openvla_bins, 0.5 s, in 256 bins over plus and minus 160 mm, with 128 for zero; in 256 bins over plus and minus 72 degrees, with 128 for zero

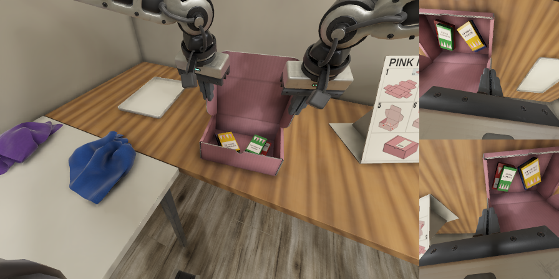R 209 -75 426, 7 45 89, -99 -8 12, 2. L -4 -120 470, 12 46 88, -90 -33 29, 2. Base. Head 14 45. Camera 431, 0 -71 -71

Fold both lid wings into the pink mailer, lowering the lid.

117 147 131 152 140 139 0 131 155 123 149 119 103 1 128 128 128 128 128
